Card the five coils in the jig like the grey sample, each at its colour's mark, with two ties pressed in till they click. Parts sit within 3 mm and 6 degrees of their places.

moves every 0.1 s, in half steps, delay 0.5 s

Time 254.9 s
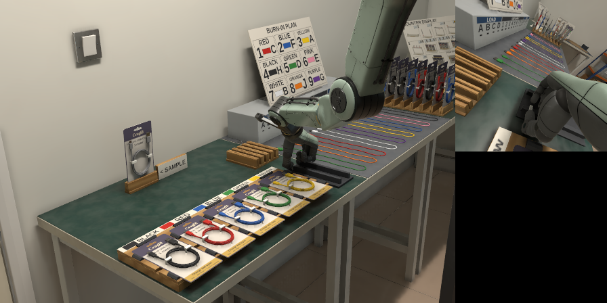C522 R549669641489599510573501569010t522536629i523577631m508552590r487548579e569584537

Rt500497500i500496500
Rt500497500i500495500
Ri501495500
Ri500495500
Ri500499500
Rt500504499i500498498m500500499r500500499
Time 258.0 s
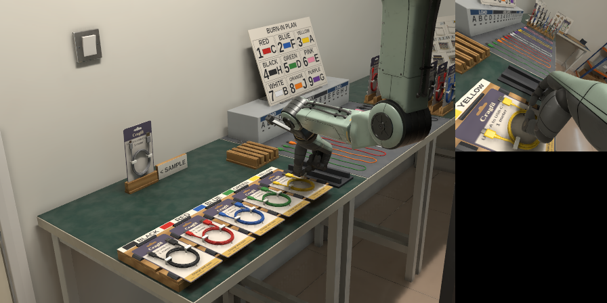C522 R552662607485599507572506569004t523537629i525568631m508554576r487552568e584588506

R500508500
R500508500500500500500
hold
hold
hold
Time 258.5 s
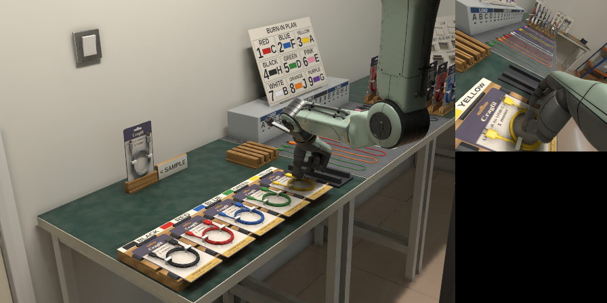C522 R552665608485599507572506569004t523537629i525568631m508554576r487552568e583589507

R500504500
R500506500
R500504500
R500504500
hold
hold
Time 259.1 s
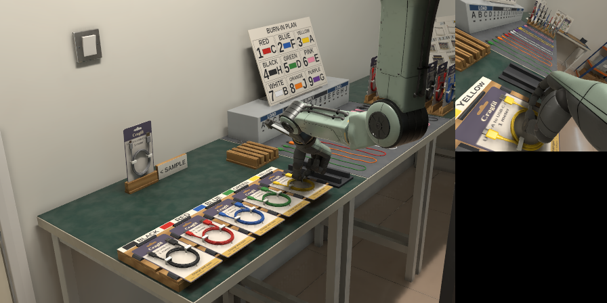C522 R552666608485599507572506569004t523537629i525568631m508554576r487552568e583589507

R500500500
hold
hold
hold
Rt500505498i500495498
